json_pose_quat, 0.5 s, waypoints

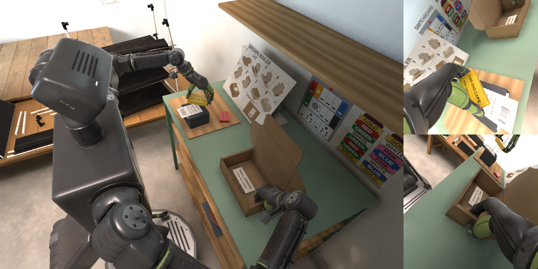R 470 -196 828, 1 -1 -100, -1 100 -1, 6, tips 16 38 123, 23 59 125, 6 58 123, -10 43 55, -22 42 51. L 452 350 937, -1 0 -100, -76 65 1, 96, tips 15 12 123, 21 -102 125, 4 -99 125, -13 -101 122, -28 -93 108. Base. Camera 131 -437 1611, 26 62 -74, 92 -40 -1
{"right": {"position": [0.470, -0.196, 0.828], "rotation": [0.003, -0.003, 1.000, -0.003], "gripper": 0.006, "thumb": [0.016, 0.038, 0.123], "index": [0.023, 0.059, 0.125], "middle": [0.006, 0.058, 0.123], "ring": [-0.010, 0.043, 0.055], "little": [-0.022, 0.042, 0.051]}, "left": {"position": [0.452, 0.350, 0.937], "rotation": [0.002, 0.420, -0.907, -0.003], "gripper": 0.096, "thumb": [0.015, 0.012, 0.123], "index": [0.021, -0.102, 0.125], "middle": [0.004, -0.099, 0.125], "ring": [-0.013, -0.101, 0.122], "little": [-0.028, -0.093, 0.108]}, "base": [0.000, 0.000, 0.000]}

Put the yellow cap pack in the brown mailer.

{"right": {"position": [0.469, -0.195, 0.823], "rotation": [-0.001, -0.003, 1.000, -0.004], "gripper": 0.000, "thumb": [0.016, 0.047, 0.120], "index": [0.023, 0.057, 0.124], "middle": [0.006, 0.055, 0.123], "little": [-0.022, 0.041, 0.051]}, "left": {"position": [0.466, 0.151, 0.928], "rotation": [0.002, 0.207, -0.978, 0.000], "gripper": 0.082, "thumb": [0.014, -0.008, 0.127], "index": [0.021, -0.095, 0.127], "middle": [0.004, -0.086, 0.125]}}
